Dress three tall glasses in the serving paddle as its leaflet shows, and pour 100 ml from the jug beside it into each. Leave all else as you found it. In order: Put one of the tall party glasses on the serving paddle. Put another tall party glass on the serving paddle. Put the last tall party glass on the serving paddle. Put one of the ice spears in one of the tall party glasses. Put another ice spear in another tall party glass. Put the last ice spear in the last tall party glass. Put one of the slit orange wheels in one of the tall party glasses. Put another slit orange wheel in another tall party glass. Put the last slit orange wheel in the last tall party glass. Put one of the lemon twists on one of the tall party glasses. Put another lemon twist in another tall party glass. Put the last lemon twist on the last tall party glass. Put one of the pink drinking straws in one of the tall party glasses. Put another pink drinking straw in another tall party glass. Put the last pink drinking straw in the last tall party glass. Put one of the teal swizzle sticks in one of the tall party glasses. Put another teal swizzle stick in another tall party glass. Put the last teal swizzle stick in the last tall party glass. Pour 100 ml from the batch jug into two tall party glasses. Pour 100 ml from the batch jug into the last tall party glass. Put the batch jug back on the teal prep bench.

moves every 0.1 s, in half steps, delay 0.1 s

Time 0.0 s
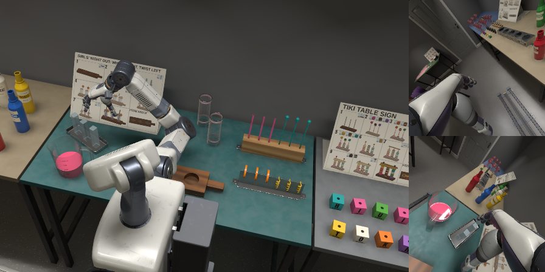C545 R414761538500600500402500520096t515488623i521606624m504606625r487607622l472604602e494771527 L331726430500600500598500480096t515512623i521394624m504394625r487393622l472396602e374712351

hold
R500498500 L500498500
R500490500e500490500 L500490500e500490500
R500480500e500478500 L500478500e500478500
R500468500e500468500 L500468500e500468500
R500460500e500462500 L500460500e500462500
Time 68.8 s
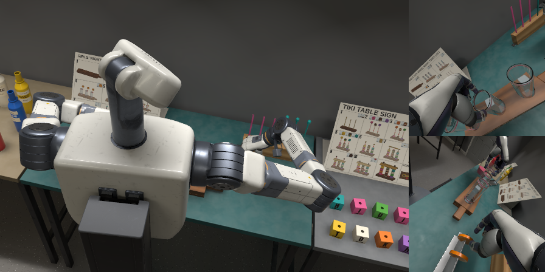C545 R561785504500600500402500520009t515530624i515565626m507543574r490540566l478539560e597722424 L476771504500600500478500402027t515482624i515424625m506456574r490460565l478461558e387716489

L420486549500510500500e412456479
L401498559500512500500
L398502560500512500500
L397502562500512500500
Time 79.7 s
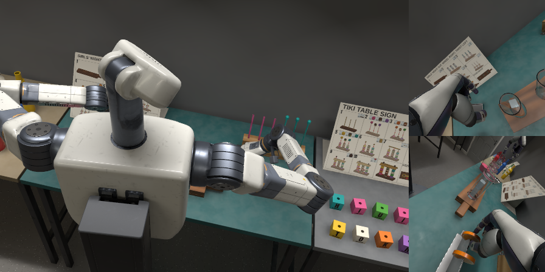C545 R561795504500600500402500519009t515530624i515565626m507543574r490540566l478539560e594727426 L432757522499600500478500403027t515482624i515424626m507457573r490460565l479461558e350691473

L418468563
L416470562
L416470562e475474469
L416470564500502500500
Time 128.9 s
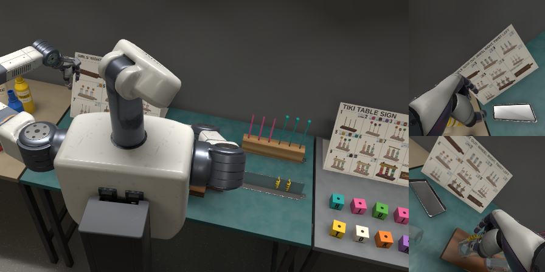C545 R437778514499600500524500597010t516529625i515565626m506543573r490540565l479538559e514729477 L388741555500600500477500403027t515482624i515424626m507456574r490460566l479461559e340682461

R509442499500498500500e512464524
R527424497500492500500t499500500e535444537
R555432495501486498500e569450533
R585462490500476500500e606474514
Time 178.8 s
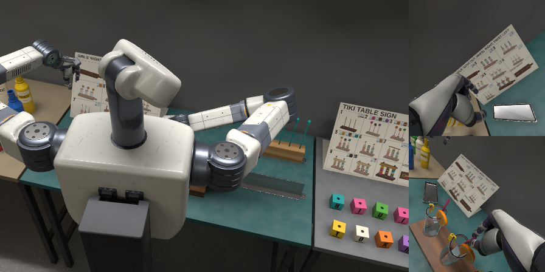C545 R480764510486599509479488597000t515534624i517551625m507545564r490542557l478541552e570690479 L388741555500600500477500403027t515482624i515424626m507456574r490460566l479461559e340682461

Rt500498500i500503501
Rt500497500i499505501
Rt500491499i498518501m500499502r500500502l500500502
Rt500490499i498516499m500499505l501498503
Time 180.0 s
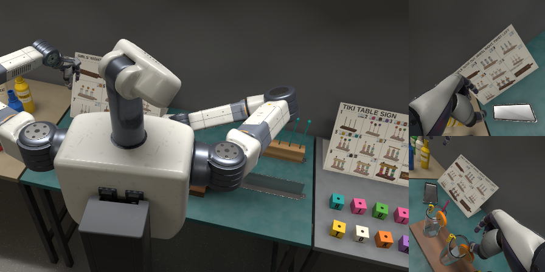C545 R480761510486599509479488597012t515527624i515567626m507543573r490541565l478539558e571688478 L388741555500600500477500403027t515482624i515424626m507456574r490460566l479461559e340682461

R587474531497500497500m500500501e568458451
R604490537497500497500e572462440
R609498539497500497500e567472436
R609502539497500497500l501500500e561476435
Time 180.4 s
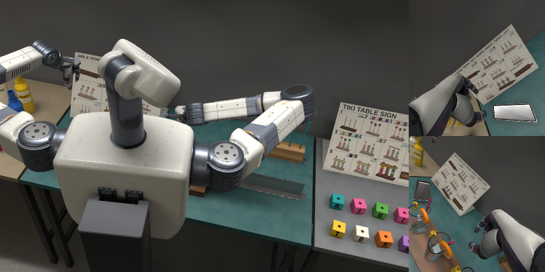C545 R495755515489599508478489597013t515527624i515567626m506543574r490541566l478539559e582680470 L388741555501600500477500403027t515482624i515424626m507456574r490460566l479461559e340682461

R609500539497500497500e551478438
R607498540498500495500e542476445
R609500539
R607502539497500497500e531496452
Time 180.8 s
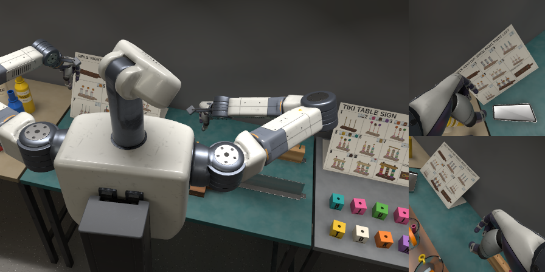C545 R517755523491599506478492597013t515527624i515567626m506543574r490541566l479539559e593676457 L388741555500600500477500403027t515482624i515424626m507456574r490460566l479461559e340682461

R609502539497500497500e528502455
R608500541498500495500e523506462
R609500539498500495500e519500467
R607502539e514508475
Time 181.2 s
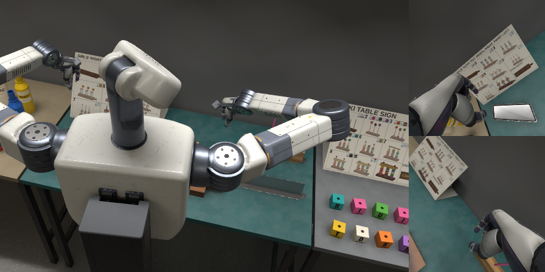C545 R539756531493600504478494597013t515527624i515567626m506543574r490541566l479539559e599675448 L388741555500600500477500403027t515482624i515424626m507456574r490460566l479461559e340682461

R609500539498500495500e508506484
R609500539
R609500539498500495500
R609502539497500497500
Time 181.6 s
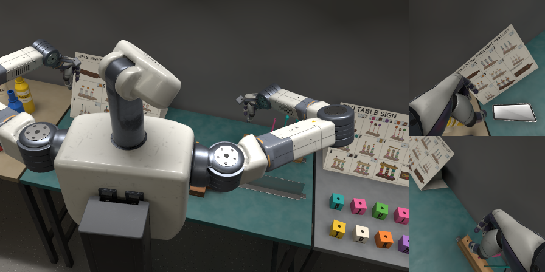C545 R561756539496600503478497597013t515527624i515567626m506543574r490541566l479539559e600676445 L388741555500600500477500403027t515482624i515424626m507456574r490460566l479461559e340683461

R605500538498498495500
R602502536498498495500
R583506529
R550516519
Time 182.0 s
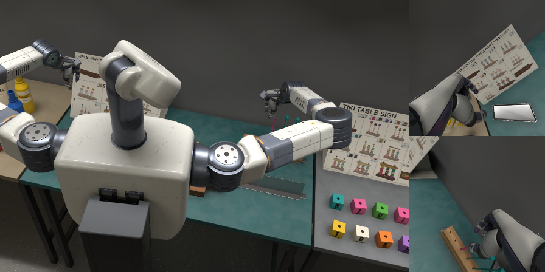C545 R583756546499600501477499597013t515527624i515567626m506543574r490541566l479539559e600680447 L388741555500600500477500403027t515482624i515424626m507456574r490460566l479461559e340683461

R524516509
R509510504
hold
hold
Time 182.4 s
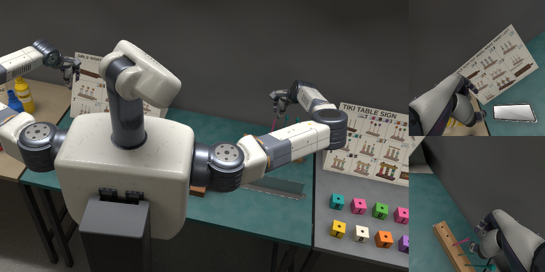C545 R590758549499600500477500597013t515527624i515567626m506543574r490541566l479539559e599683449 L388741555500600500477500403027t515482624i515424626m507456574r490460566l479461559e340683461

hold
hold
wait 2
R498514499
R497526501e495504509
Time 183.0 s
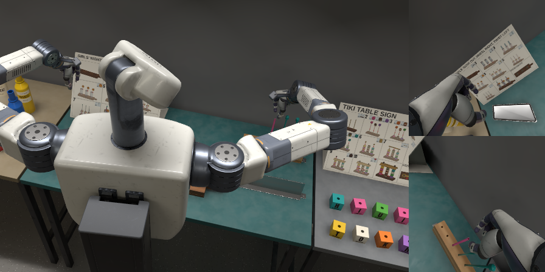C545 R590759549499600500477499597013t515527624i515567626m506543574r490541566l479539559e599683449 L388741555500600500477500403027t515482624i515424626m507456574r490460566l479461559e340683461

R497538501
R499536504
R497534501
R499524502
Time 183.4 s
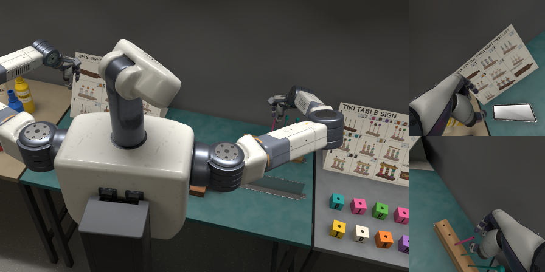C545 R590766549499600500477500597013t515527624i515567626m506543574r490541566l479539559e597685451 L388741555500600500477500403027t515482624i515424626m507456574r490460566l479461559e340682461

R500516500
hold
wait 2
Rt500504500i500494500
hold
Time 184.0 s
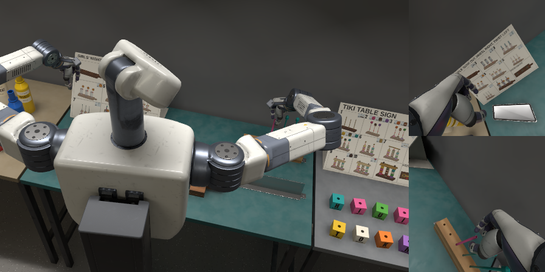C545 R589768549499600500477499597013t515527624i515567626m506543574r490541566l479539559e597687451 L388741555500600500477500403027t515482624i515424626m507456574r490460566l479461559e340682461

Rt500504500i500494500
Rt500504500i501494500
Ri501494500
Rt500503500i501494500
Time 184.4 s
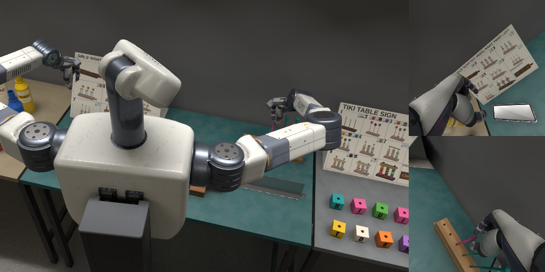C545 R589768549499600500477499597005t515531624i515561626m506543574r490541566l479539559e597687451 L388741555500600500477500403027t515482624i515424626m507456574r490460566l479461559e340682461

Rt500504500i501494499
Rt500504500i501494499
Rt499500500i500498500
Rt500504498i500495498m500500499r500500499l500500499
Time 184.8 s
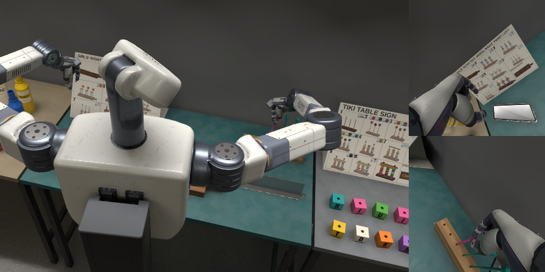C545 R589768549499600500477499597000t515535625i517554626m506543574r490541566l479539559e597687451 L388741555500600500477500403027t515482624i515424626m507456574r490460566l479461559e340682461

Rt501507498i501492497m500500497r500500497l500500497
hold
R500488500t501508498m500500497r500500497
R500466500m500500497r500500497l500500498
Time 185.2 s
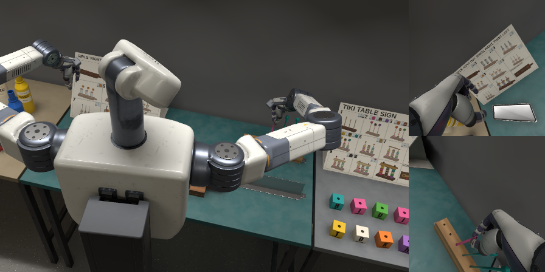C545 R589768549499600500477499597000t515535624i517553625m506543572r490541564l479539557e597687451 L388741555500600500477500403027t515482624i515424626m507456574r490460566l479461559e340682461

R500440500m500500497l501501498
R503420499m500500497r500500497l501501498
R499410497m500500497r500500497l500501498e510456485 Le499500502
R494408498
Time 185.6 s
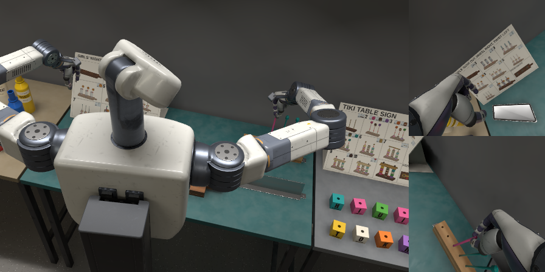C545 R590758549499600501477499597000t515536624i517553625m506543568r490541561l479540555e599683449 L388741555500600500477500403027t515482624i515424626m507456574r490460566l479461559e340682461

R474416490m500501498r499501498l500501498
R443436476501500503500
R417456464503500503500
R405468458503500503500
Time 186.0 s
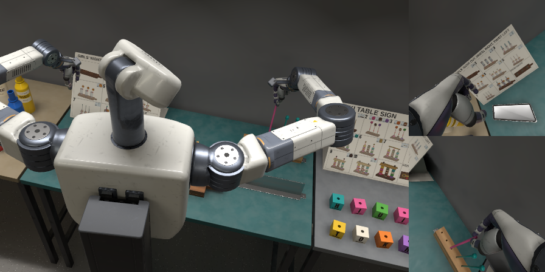C545 R584742547499600501477499597000t515536624i517553625m506544565r490541558l479541552e601675444 L388741555500600500477500403027t515482624i515424626m507456574r490460566l479461559e340682461

R401472456503500503500e509482476
R399474457502500505500e505478482
R400476458504500506500
R399476457
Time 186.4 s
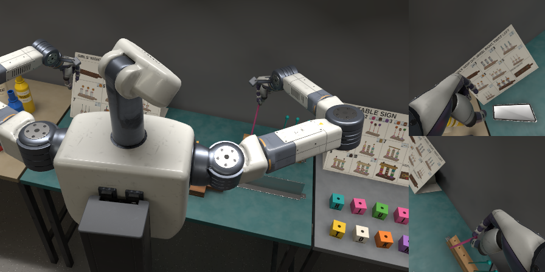C545 R565735539497600504478496597000t515536624i517553625m506544565r490541558l479542552e603671439 L388741555500600500477500403027t515482624i515424626m507456574r490460566l479461559e340682461

R399474457505500504500
R397474457504500506500
R399476457502500505500
R399474457502500505500e486484525
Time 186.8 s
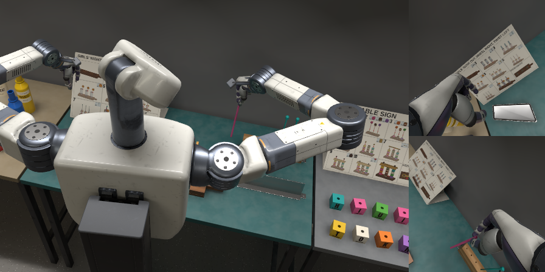C545 R544730530494600507478492597000t515536624i517553625m506544565r490541558l479542552e603670438 L388741555500600500477500403027t515482624i515424626m507456574r490460566l479461559e340682461

R399476457503500503500e484480530
R401476456505500504500e481480533
R413480454
R435486452503500503500
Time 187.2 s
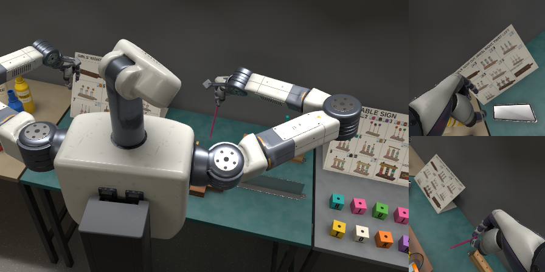C545 R524725521492599510478488597000t515536624i517553625m506544565r490541558l479542552e600666444 L388741555500600500477500403027t515482624i515424626m507456574r490460566l479461559e340682461

R455494449
R474500445
R485504445
R489504449
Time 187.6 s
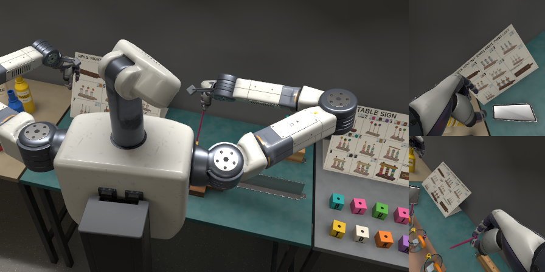C545 R513724511490599512478487597000t515536624i517553625m506544565r490541558l479541552e598666446 L388741555500600500477500403027t515482624i515424626m507456574r490460566l479461559e340682461

R490504460e505496491
R494502472
R496502483
Rt502508498m500500499r500501499
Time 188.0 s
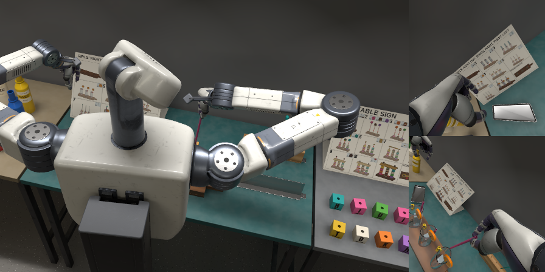C545 R512724503490599512478487597000t515536624i517553625m506544565r490541558l479541552e599666444 L388741555500600500477500403027t515482624i515424626m507456574r490460566l479461559e340683461

hold
hold
hold
Rt501505499i500495499m500500501r500500501
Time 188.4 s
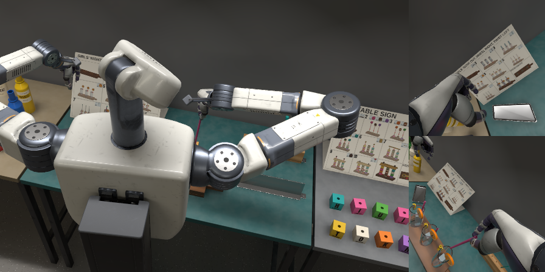C545 R511724502490599511478487597000t515536624i517553626m506544565r490542557l479542552e599666444 L388741555500600500477500403027t515482624i515424626m507456574r490460566l479461559e340683461

Rt501504499i500496499m500500502r500500502l500499501
Rl500499502
Ri501495498m500500502r500500502
hold
